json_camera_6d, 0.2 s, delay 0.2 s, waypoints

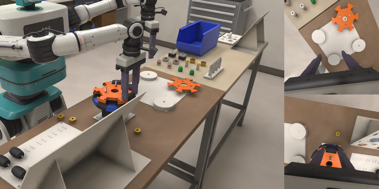R -48 -3 1073, -6 87 48, -55 38 -75, 55. L 16 -206 1352, -6 87 48, 55 43 -72, 87. Base. Camera 1520, 6 -87 -48
{"right": {"position": [-0.048, -0.003, 1.073], "rotation": [0.835, 0.309, -0.455, -0.546, 0.377, -0.748], "gripper": 0.055}, "left": {"position": [0.016, -0.206, 1.352], "rotation": [0.836, -0.223, 0.501, 0.546, 0.433, -0.718], "gripper": 0.087}, "base": [0.000, 0.000, 0.000]}

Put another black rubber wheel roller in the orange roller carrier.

{"right": {"position": [-0.055, -0.023, 1.057], "rotation": [0.835, 0.309, -0.455, -0.547, 0.377, -0.748], "gripper": 0.055}, "left": {"position": [0.016, -0.206, 1.352], "rotation": [0.843, -0.217, 0.493, 0.535, 0.436, -0.723], "gripper": 0.087}, "base": [0.000, 0.000, 0.000]}
